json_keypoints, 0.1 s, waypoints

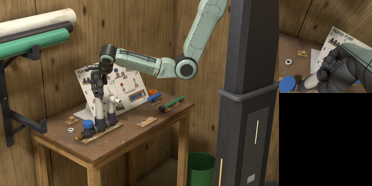R 466 373 994, -1 -1 -100, 97 -26 0, 46, tips 19 24 149, 31 89 150, 8 89 150, -14 51 68. Base. Camera -1163 1301 1801, 75 -53 -40, -58 -81 0
{"arm": {"points": [466.6, 373.6, 1114.2, 434.2, 381.5, 994.4, 497.5, 364.4, 994.1], "thumb": [19.0, 24.2, 148.7], "index": [31.0, 88.6, 149.7], "middle": [8.1, 89.0, 149.9], "ring": [-13.6, 51.3, 67.7]}, "base": [0.0, 0.0, 0.000]}

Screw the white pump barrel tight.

{"arm": {"points": [466.4, 372.6, 1114.2, 436.6, 358.6, 994.1, 497.2, 386.3, 994.3], "thumb": [19.4, 23.1, 148.7], "index": [31.0, 88.1, 149.7], "middle": [8.1, 88.0, 149.9], "ring": [-13.5, 48.1, 78.2]}}
